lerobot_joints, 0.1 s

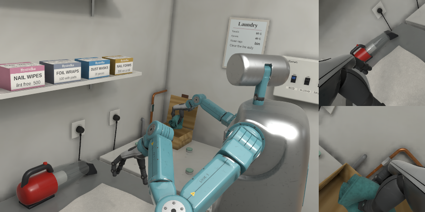R joints 35 48 2 73 46 -60 -6, 580 -561 148, 21 -4 -98, 96 -16 22, 18, tips 16 18 125, 21 51 126, 4 51 126. L joints 33 60 -18 140 50 -96 51, 401 280 206, -1 -1 -100, -100 0 1, 96, tips 15 12 123, 21 -106 124, 4 -106 125. Torso joints 354. Base. Camera -49 1088 744, 40 -87 -28, -90 -43 9
{"right_j1.pos": 35.5, "right_j2.pos": 47.8, "right_j3.pos": 2.0, "right_j4.pos": 72.9, "right_j5.pos": 45.8, "right_j6.pos": -59.9, "right_j7.pos": -6.0, "right_grip.pos": 19, "right_thumb_x.pos": 15.9, "right_thumb_y.pos": 17.8, "right_thumb_z.pos": 124.9, "right_index_x.pos": 21.3, "right_index_y.pos": 51.3, "right_index_z.pos": 126.0, "right_middle_x.pos": 4.4, "right_middle_y.pos": 51.0, "right_middle_z.pos": 126.0, "left_j1.pos": 32.6, "left_j2.pos": 59.9, "left_j3.pos": -18.1, "left_j4.pos": 140.4, "left_j5.pos": 50.2, "left_j6.pos": -96.4, "left_j7.pos": 50.7, "left_grip.pos": 100, "left_thumb_x.pos": 15.2, "left_thumb_y.pos": 12.0, "left_thumb_z.pos": 123.1, "left_index_x.pos": 21.2, "left_index_y.pos": -105.7, "left_index_z.pos": 124.2, "left_middle_x.pos": 4.1, "left_middle_y.pos": -106.2, "left_middle_z.pos": 125.3, "t1.pos": 354.3, "forward.pos": 0.0, "left.pos": 0.0, "turn_left.pos": 0.0}

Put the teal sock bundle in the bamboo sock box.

{"right_j1.pos": 37.8, "right_j2.pos": 45.3, "right_j3.pos": -0.3, "right_j4.pos": 66.0, "right_j5.pos": 45.1, "right_j6.pos": -56.4, "right_j7.pos": -9.2, "right_grip.pos": 4, "right_thumb_x.pos": 14.9, "right_thumb_y.pos": 24.6, "right_thumb_z.pos": 123.9, "right_index_x.pos": 20.8, "right_index_y.pos": 47.9, "right_index_z.pos": 125.1, "right_middle_x.pos": 3.8, "right_middle_y.pos": 49.1, "right_middle_z.pos": 124.8, "left_j1.pos": 32.6, "left_j2.pos": 59.9, "left_j3.pos": -18.1, "left_j4.pos": 140.4, "left_j5.pos": 50.2, "left_j6.pos": -96.3, "left_j7.pos": 50.7, "left_grip.pos": 100, "left_thumb_x.pos": 15.1, "left_thumb_y.pos": 11.9, "left_thumb_z.pos": 123.1, "left_index_x.pos": 21.2, "left_index_y.pos": -105.6, "left_index_z.pos": 124.3, "left_middle_x.pos": 4.1, "left_middle_y.pos": -106.1, "left_middle_z.pos": 125.3, "t1.pos": 354.3, "forward.pos": 0.0, "left.pos": 0.0, "turn_left.pos": 0.0}
